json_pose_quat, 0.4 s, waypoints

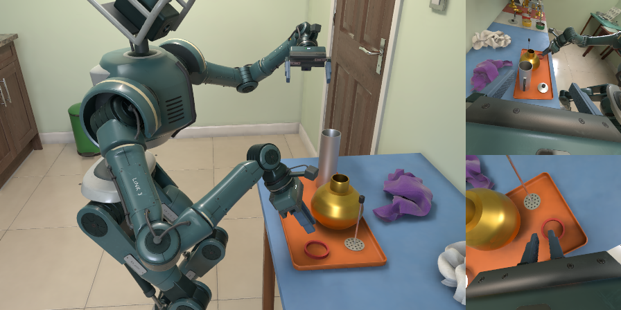R 502 -211 65, 56 -1 -83, -2 -100 0, 20. L 468 201 300, 9 -89 -45, -99 -11 1, 110. Base. Camera 483 -1000 672, -18 86 -47, 98 20 -2
{"right": {"position": [0.502, -0.211, 0.065], "rotation": [0.003, 0.957, -0.009, 0.290], "gripper": 0.020}, "left": {"position": [0.468, 0.201, 0.300], "rotation": [0.351, 0.635, -0.569, 0.386], "gripper": 0.110}, "base": [0.000, 0.000, 0.000]}

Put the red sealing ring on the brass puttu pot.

{"right": {"position": [0.525, -0.206, 0.023], "rotation": [0.002, 0.957, -0.008, 0.291]}}
